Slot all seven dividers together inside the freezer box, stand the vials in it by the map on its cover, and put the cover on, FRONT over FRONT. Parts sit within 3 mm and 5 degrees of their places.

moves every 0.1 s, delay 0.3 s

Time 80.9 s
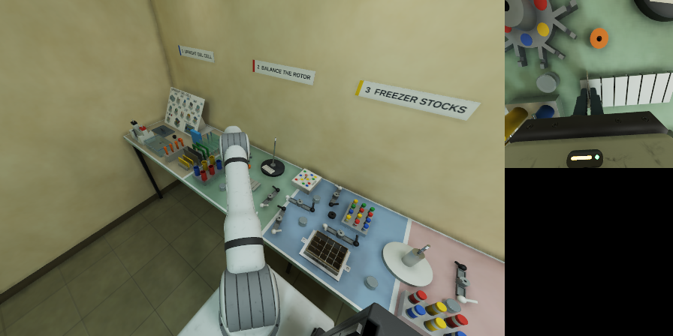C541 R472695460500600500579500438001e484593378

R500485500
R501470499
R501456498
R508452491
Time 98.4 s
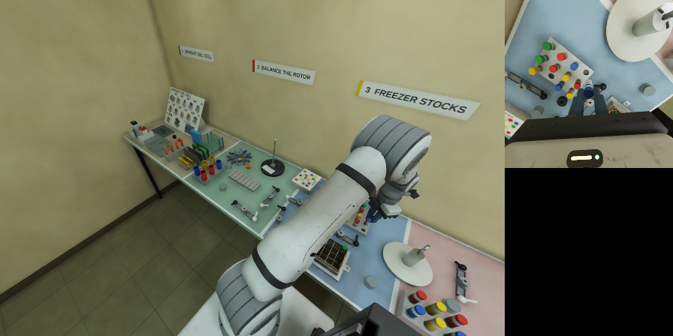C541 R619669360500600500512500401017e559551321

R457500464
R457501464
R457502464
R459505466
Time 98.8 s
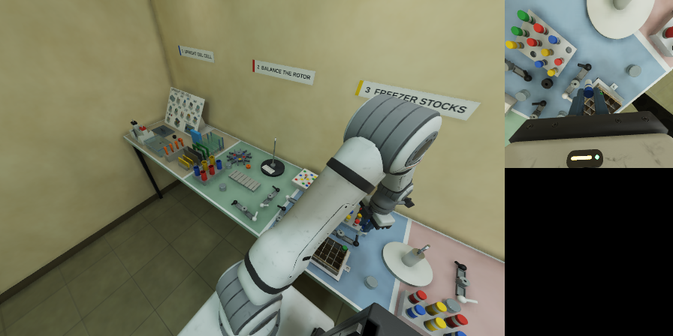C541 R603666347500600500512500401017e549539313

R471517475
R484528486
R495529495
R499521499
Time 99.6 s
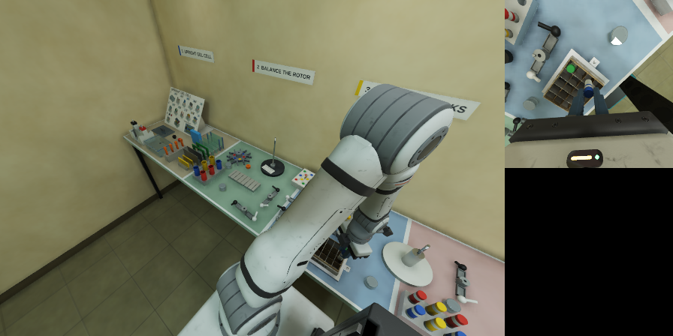C541 R581677328499600500512500401017e545535308

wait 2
R500507500
R500515500
R500523500
R500525500
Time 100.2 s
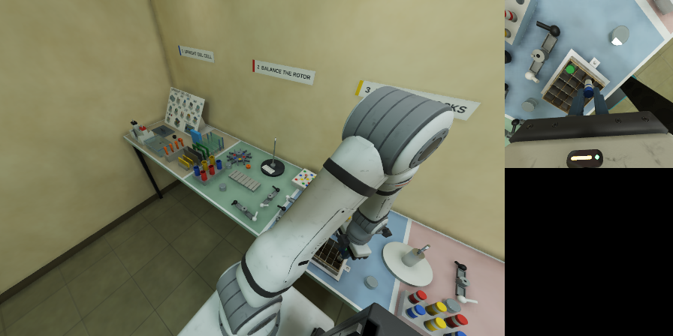C541 R582678329500600500512500401017e546536309

R500521500
R500515501
hold
hold
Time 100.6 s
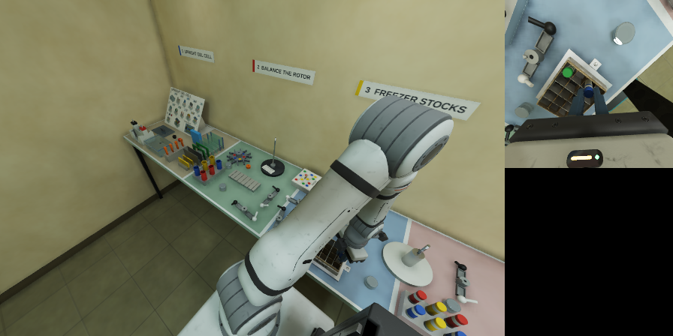C541 R582686329499600500512500401017e552540312

R500500500
hold
hold
R500500500500500500510
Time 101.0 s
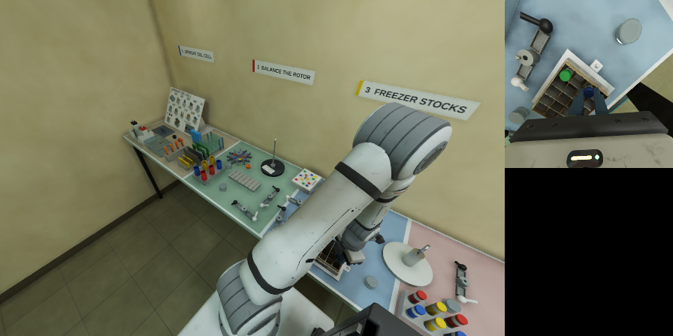C541 R582690329500600500512500401017e554543313

hold
hold
hold
R500498500
R500492500
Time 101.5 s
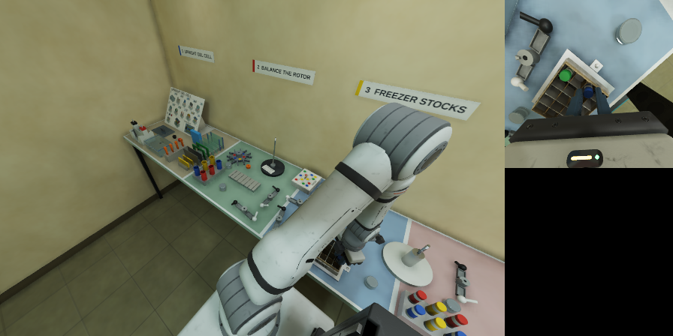C541 R582690329500600500512500401027e554543313

R502485502
R512482514
R523484528
R531491539
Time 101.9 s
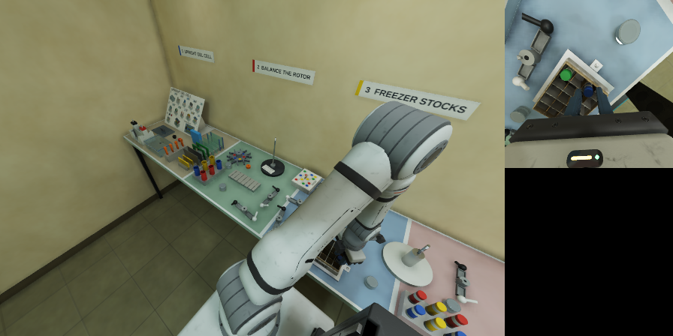C541 R582688329500600500512500401027e553542313

R533496541
R534499541
R534499541
R534500541
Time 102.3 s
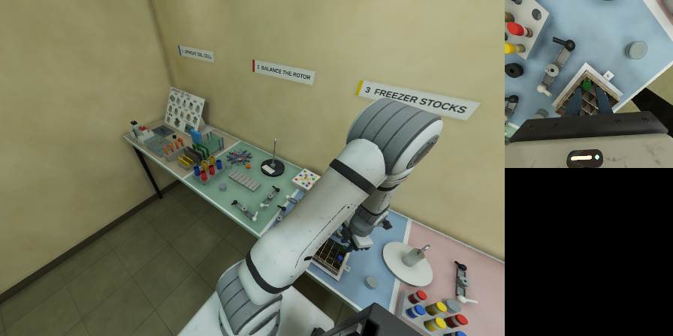C541 R591683340499600500512500401027e552542315

R533500541
R531501538
R527502533
R519503523
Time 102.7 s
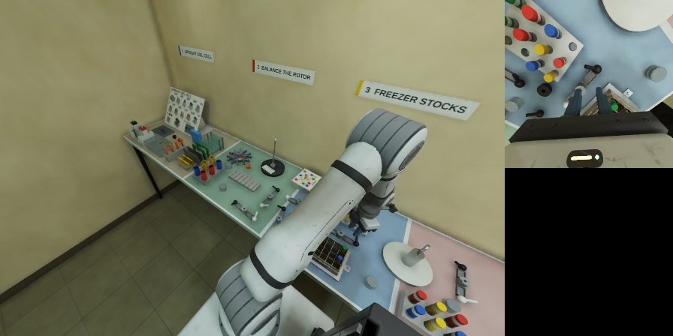C541 R604683357499600499512500401027e557549323

R512504514
R505502506
R502501502
hold
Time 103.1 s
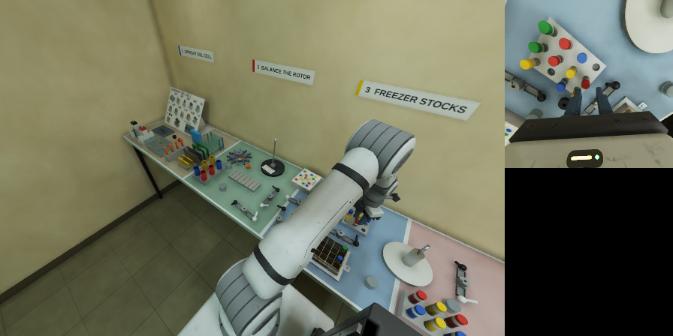C541 R614684368499600499512500401027e561558329

R500500500
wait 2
R500506500
R500512500
R500515500
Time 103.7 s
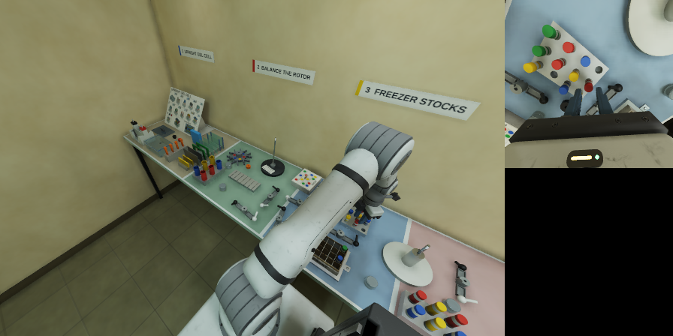C541 R615684369500600500512500401027e562560330

R500513500
hold
hold
R500500500
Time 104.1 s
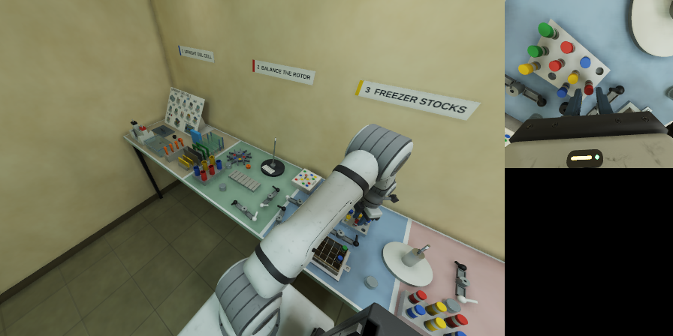C541 R615688369500600500512500401027e563562331

R500500500
hold
hold
R500500500500500500487
hold
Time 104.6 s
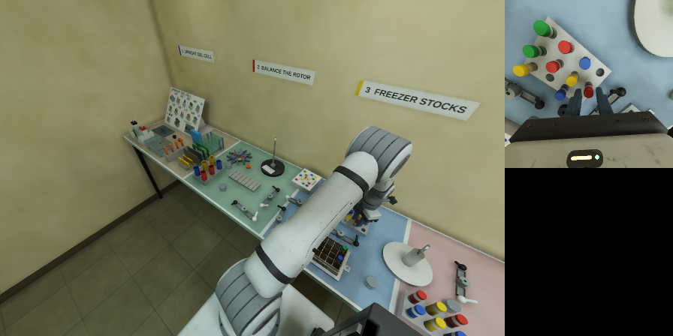C541 R615690369500600500512500401027e564563331

hold
hold
R500500500500500500494
hold
R500494500
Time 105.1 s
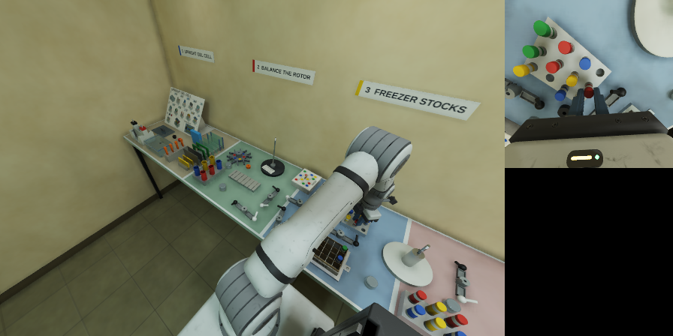C541 R615690369500600500512500401017e564563331

R500485500
R500469500
R499454500
R493450494
R482457484
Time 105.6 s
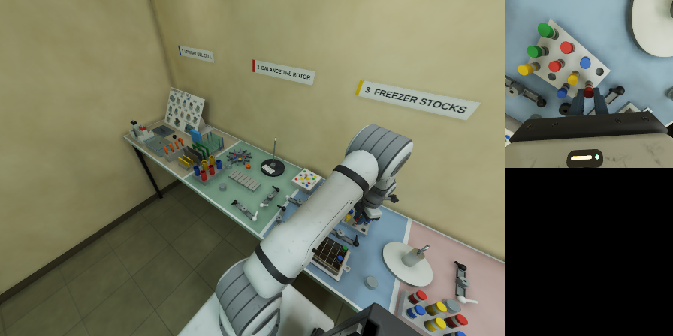C541 R615686369500600500512500401017e563562331

R470472473500500500500
R462486465
R457496461
R456500460
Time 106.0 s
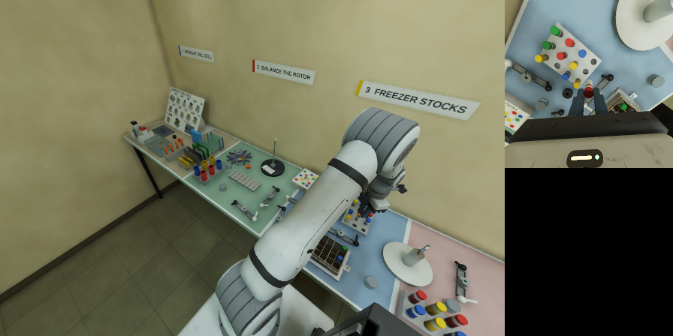C541 R609668364500600500512500401017e553546322

R456500460
R456501460
R463510466
R475524478
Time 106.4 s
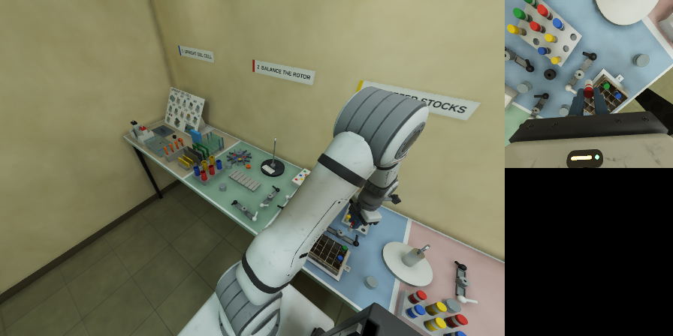C541 R594667350500600500512500401017e545538316

R488530489
R496526496
R499516499
hold
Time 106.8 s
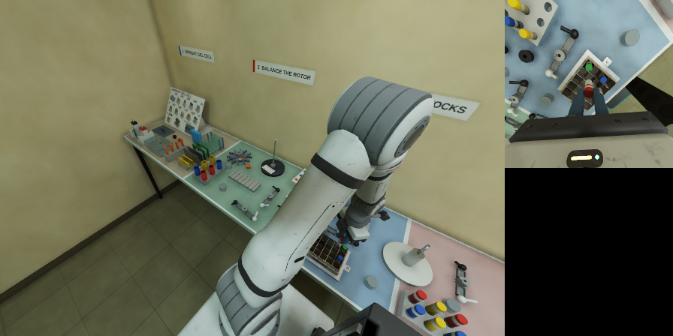C541 R581672338500600500512500401017e540533311

hold
hold
hold
R500500500
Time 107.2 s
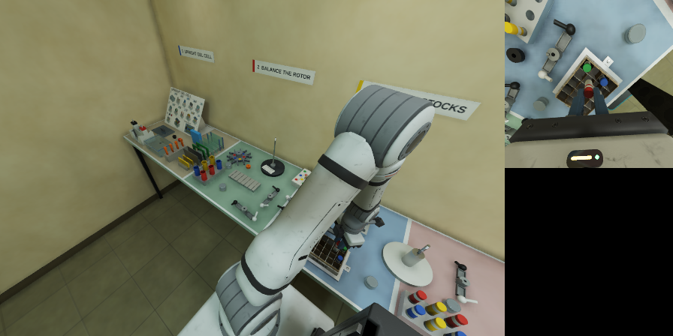C541 R581678338500600500512500401017e544537313

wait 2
R500508500
R499516500
R500524500
R500525500
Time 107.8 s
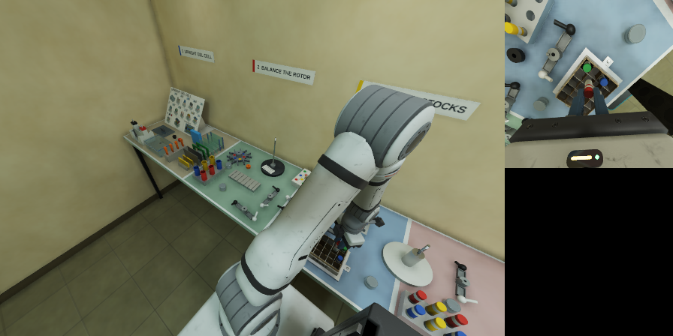C541 R581679338500600500512500401017e545537314

R500521500
R500514500
R500507500
R500502500
